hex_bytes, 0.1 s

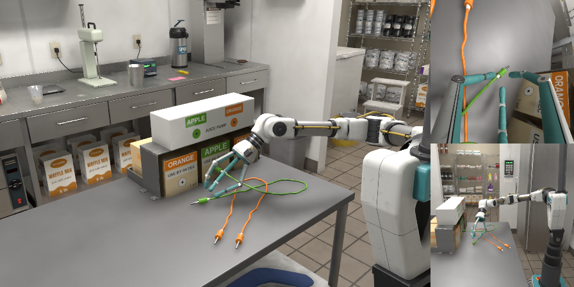R -19 625 1138, -67 67 -31, -66 -37 65, 37, tips 0 -25 200, 21 12 199, -21 13 200. Camera 667, 0 37 93, 100 1 0

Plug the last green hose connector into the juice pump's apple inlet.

7FF7F5873800800800CA2800800800800800800800800800
